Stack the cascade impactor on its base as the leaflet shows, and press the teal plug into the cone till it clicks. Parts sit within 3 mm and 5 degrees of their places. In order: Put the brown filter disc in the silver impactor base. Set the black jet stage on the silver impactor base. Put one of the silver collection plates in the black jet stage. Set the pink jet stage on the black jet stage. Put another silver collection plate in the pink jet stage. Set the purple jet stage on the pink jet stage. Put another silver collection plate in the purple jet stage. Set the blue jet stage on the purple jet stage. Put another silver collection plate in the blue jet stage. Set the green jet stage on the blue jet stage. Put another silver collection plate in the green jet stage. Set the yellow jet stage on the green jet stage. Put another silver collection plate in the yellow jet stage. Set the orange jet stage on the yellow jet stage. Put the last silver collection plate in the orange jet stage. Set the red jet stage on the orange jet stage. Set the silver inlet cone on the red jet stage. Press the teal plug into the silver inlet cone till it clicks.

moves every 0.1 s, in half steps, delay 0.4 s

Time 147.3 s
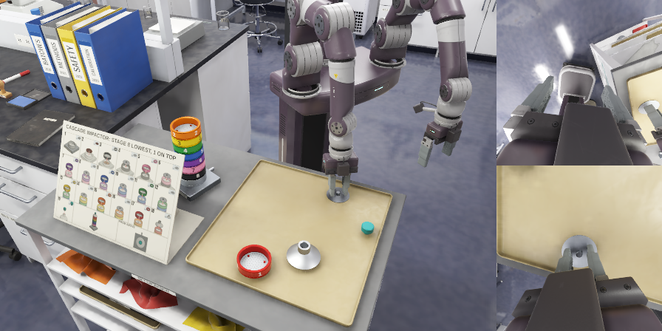C538 R562716481501599483400500495030e554594515 L636696495500600501412500452094e631587541

hold
R499496503
R499482503
R500462500
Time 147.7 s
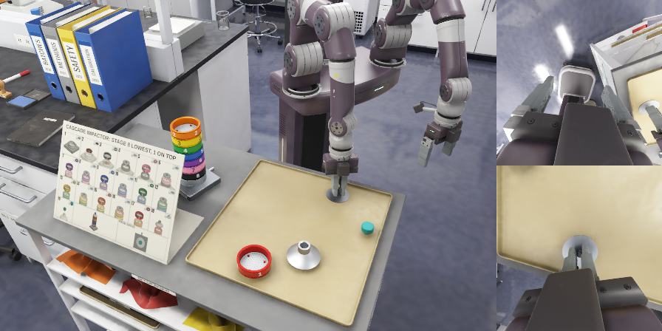C538 R563716481501599483400500495012e554594515 L636696495500600500412500452094e631587541

R500444500
R499438503
R499456503
hold
hold
